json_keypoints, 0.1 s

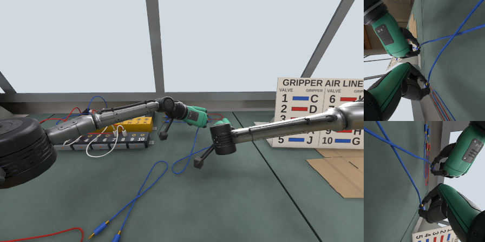R 558 -209 74, 23 -71 -67, 95 32 -1, 3, tips 15 33 124, 16 59 126, 7 44 66, -9 40 59, -21 40 53. L 659 -109 80, 69 -30 -66, 41 91 2, 3, tips 15 -35 125, 16 -60 126, 7 -45 63, -10 -43 56, -22 -42 51. Base. Camera 190 -4 430, 82 -4 -58, -4 -100 1
{"right": {"points": [530.0, -124.3, 154.0, 546.9, -212.9, 74.1, 568.8, -205.6, 73.9], "thumb": [15.3, 33.5, 124.1], "index": [15.6, 58.9, 125.7], "middle": [6.7, 44.2, 66.3], "ring": [-9.4, 39.9, 59.0], "little": [-21.3, 40.2, 53.2]}, "left": {"points": [576.7, -73.9, 160.0, 663.7, -99.1, 80.4, 654.5, -119.6, 80.0], "thumb": [14.9, -34.8, 124.7], "index": [15.7, -59.8, 126.1], "middle": [6.9, -44.9, 63.1], "ring": [-9.9, -42.9, 56.0], "little": [-21.8, -41.6, 51.0]}, "base": [0.0, 0.0, 0.000]}

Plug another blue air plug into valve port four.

{"right": {"points": [524.2, -135.9, 165.6, 553.2, -221.2, 85.6, 571.2, -212.5, 85.5], "thumb": [16.3, 44.5, 120.1], "index": [17.7, 47.9, 121.7], "middle": [6.7, 44.1, 64.1], "ring": [-10.4, 40.9, 57.0], "little": [-21.3, 41.2, 51.2]}, "left": {"points": [563.7, -78.2, 173.4, 652.9, -92.9, 93.9, 647.4, -112.1, 93.7], "thumb": [15.9, -45.8, 120.7], "index": [16.7, -48.8, 122.1], "middle": [6.8, -44.6, 63.2], "ring": [-10.1, -43.1, 56.7], "little": [-21.4, -41.8, 51.6]}, "base": [-0.1, -0.1, 0.000]}
